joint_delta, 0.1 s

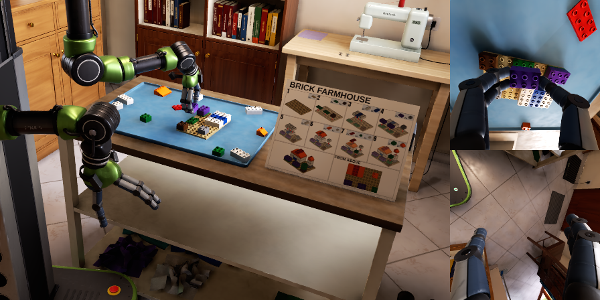R joints 1 -33 129 0 -105 0, 307 -227 122, 52 -2 -86, 86 -3 52, 126, tips 0 -75 146, 12 74 147, -12 74 147. L joints 39 -7 101 -26 -57 -137, 376 509 78, 7 6 -100, 28 96 7, 41, tips 0 28 144, 12 -30 146, -12 -30 146. Torso joints 724. Base. Camera 540 -1130 817, -2 87 -49, 100 6 7

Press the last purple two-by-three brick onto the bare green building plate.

Ri500500500m500500500 L513528471570486383485t500471488i500525492m500524493 B500500500
